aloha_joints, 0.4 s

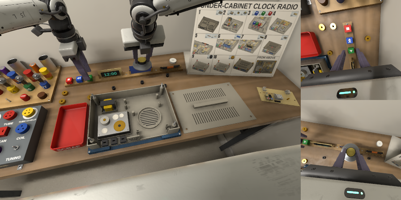R joints 115 14 -122 88 -90 57 -107, 595 -56 114, 45 2 -89, 3 -100 0, 39. L joints 98 18 -116 50 -69 78 -60, 618 195 51, 0 0 -100, 100 3 0, 44. Torso joints 325. Base. Head -10 55. Camera 141 -12 463, 56 -10 -82, -17 -99 0
[1.718, 0.306, -2.019, 0.867, -1.197, 1.365, -1.052, 0.35, 2.014, 0.240, -2.130, 1.534, -1.566, 0.992, -1.874, 0.30, 0.325, 0.000, 0.000, 0.000, -0.173, 0.961]

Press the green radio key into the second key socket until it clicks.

[1.719, 0.307, -2.020, 0.870, -1.197, 1.364, -1.050, 0.35, 2.135, 0.287, -2.144, 1.920, -1.663, 1.013, -1.541, 0.00, 0.325, 0.000, 0.000, 0.000, -0.173, 0.961]
